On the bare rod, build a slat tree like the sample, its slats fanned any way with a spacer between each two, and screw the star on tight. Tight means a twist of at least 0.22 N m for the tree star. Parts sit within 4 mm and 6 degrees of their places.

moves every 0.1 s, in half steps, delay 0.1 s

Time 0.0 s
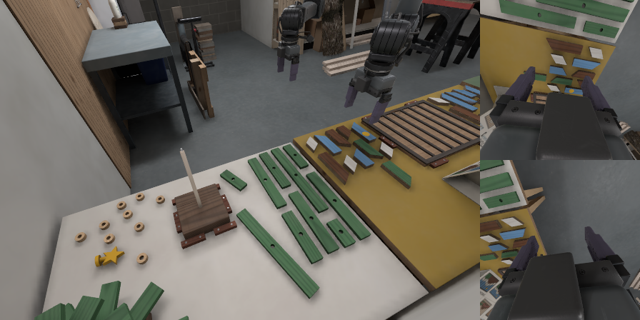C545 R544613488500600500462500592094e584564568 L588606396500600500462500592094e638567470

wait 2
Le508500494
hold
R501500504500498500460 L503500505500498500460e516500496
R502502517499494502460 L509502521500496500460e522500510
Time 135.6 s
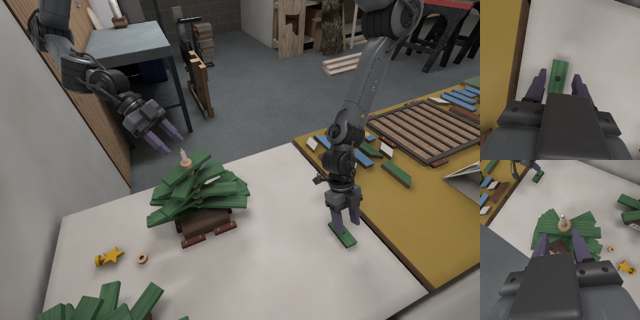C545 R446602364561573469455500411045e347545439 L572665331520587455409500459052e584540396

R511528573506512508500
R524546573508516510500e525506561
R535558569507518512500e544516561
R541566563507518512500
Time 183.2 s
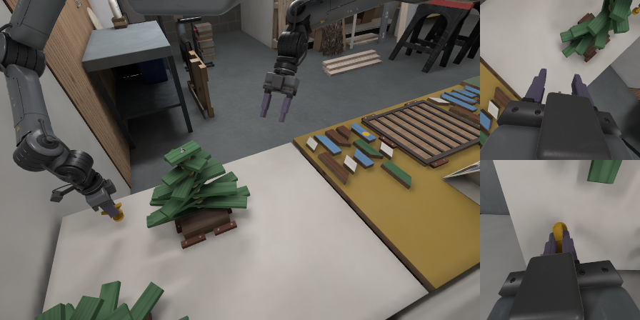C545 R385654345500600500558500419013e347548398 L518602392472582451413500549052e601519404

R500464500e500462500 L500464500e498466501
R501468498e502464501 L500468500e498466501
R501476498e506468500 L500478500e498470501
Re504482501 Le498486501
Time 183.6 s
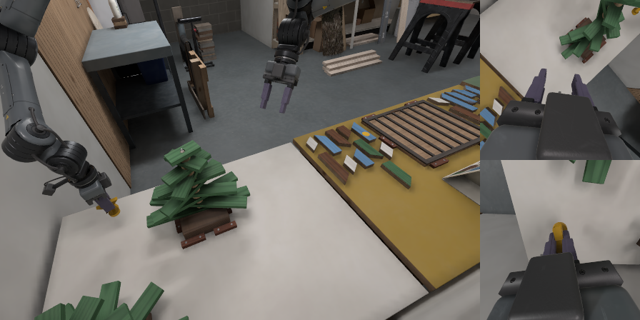C545 R385647345500600500558500419013e348540398 L518596393472582451413500549052e601511404

hold
R499500502
hold
hold
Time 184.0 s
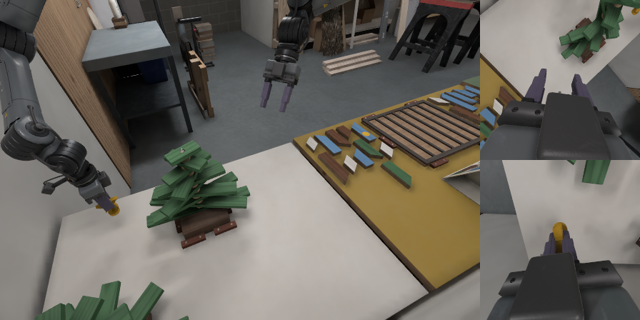C545 R385648345500600500558500419013e348540398 L518596392472582451413500549052e601511404

R500486500 L500498500
R502470501
R510446501500496500500
R524426502500492500500 L500500500
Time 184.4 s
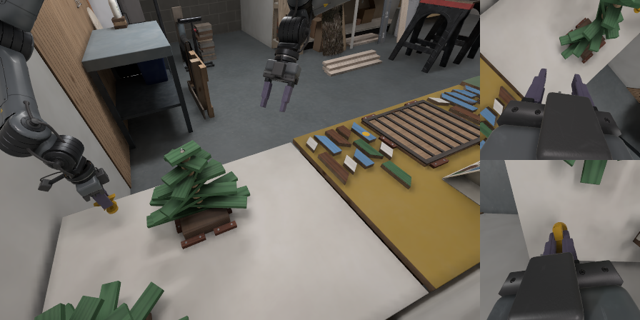C545 R386641345500600500559500419013e346537398 L518595392472582451413500549052e601511404

R538414506500482500500
R552408508500470500500
R562410508502462501500e498464452
R570416508502458501500e503448426
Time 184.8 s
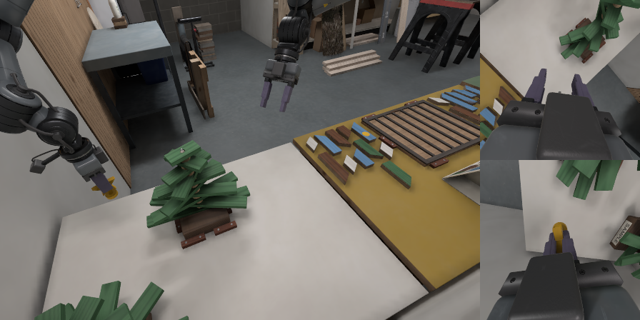C545 R397621347500600499574499433013e343532393 L518595393472582451413500549052e601511404

R575420507502454501500e511440414
R577424512502452501500e522436409
R579426513502450501500e533430405
R582428511502450501500e546424405
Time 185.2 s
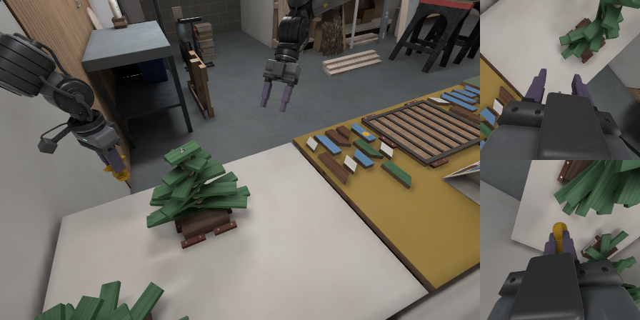C545 R413604349500600499593499463013e348518374 L518596392472582451413500549052e601511404

R584430512502450501500e561416404
R588432513502452501500e574408408
R590438514502456501500e587404415
R590444512502460501500e598402427
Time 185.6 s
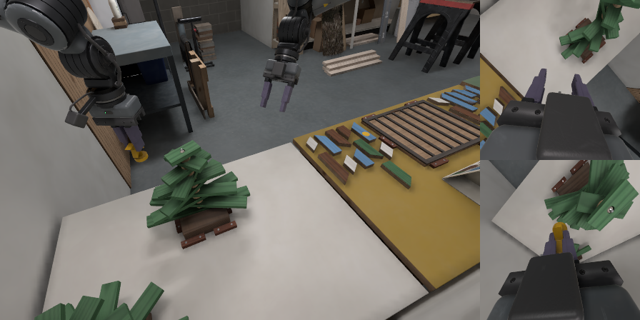C545 R432589351500600499600500498013e363498354 L518596392472582451413500549052e601511404

R586460512501466498500e599416446
R580478511501474498500e595436461
R567500512502486501500e584460473
R554514508500494500500e564492484
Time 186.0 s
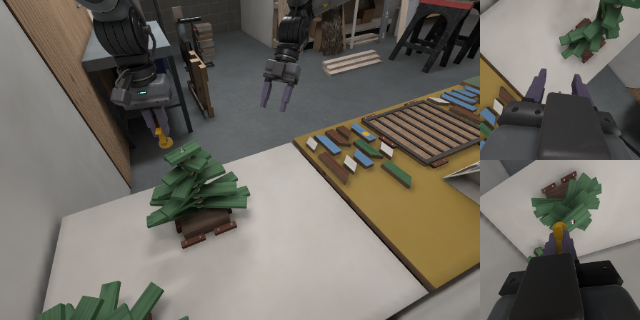C545 R450584354500600500598500518013e384484345 L518596392472582451413500549052e601511404

R532518504e535508493
R512518501
R502510499
hold
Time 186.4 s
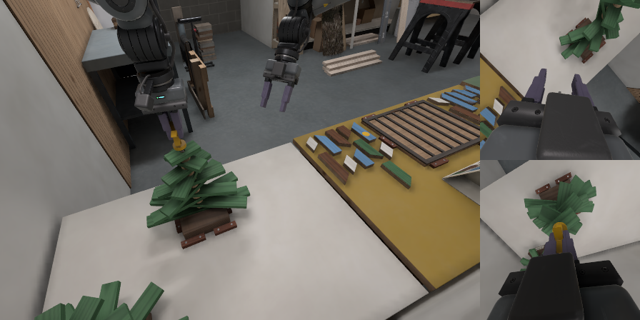C545 R454588354500600500598500519013e389486344 L518596392472582451413500549052e601511404

R500500500
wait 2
R500502500
R502506499
R502508499
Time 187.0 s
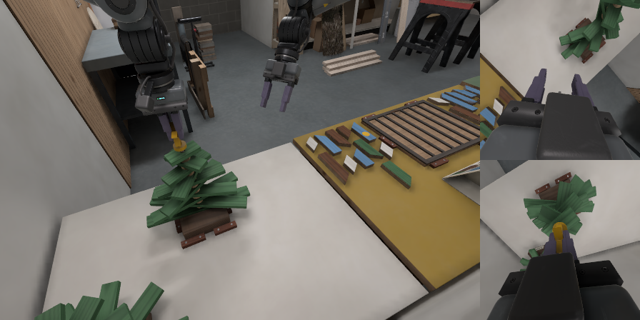C545 R454588354500600499598500519013e390486344 L518595392472582451413500549052e601511404

R500508500
R500508500
R500508500
hold
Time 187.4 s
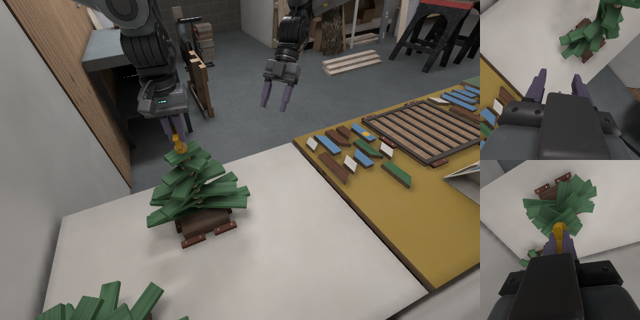C545 R454590354500600500598500519013e390487344 L518595392472582451413500549052e601511404

hold
hold
R500500500
R500498500
R500496500
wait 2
R500498500
R500502500500508500500
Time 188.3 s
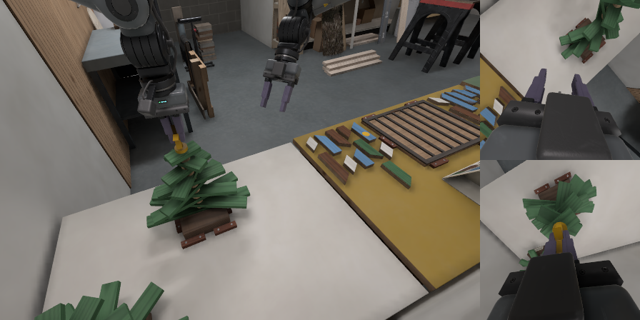C545 R454590354500600499598500519013e390487344 L518595392472582451413500549052e601511404

R500504500500544500500
R500502500500580500500
R500502500500596500500e493518502
R500502500500598500500e498500499
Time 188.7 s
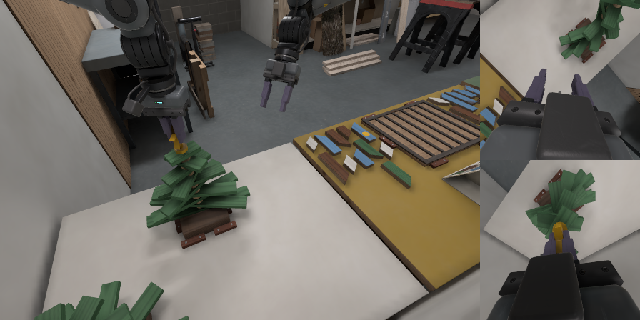C545 R454590354500600500595500468013e388491344 L518596392472582451413500549052e601511404

R500502500500600500500e500502500
R502502501500600500500e496508501
R502502501501600498500e500496500
R502502501500602500500
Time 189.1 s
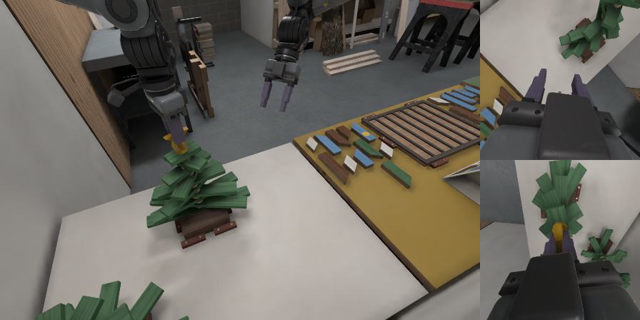C545 R454590354500600500547500412013e389490344 L517595392472582451413500549052e601511404

R502502501500600500500e498502499
R502502501501600498500e498494499
R502502501501600498500
R502502499500600500500e498500499
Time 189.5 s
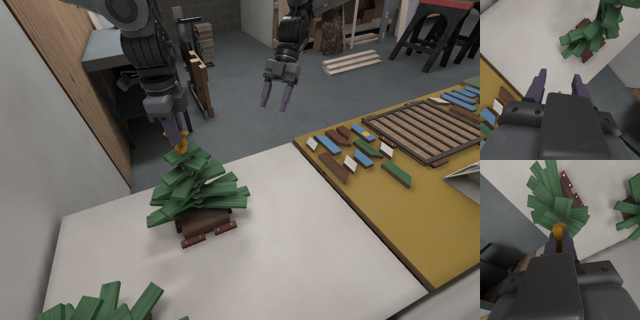C545 R454590354500600500472500404013e388491344 L518595392472582451413500549052e601511404

R502502499500600500500e501494498
R502502499499600498500
R501502498499600498500
R501502498500594500540e491520504
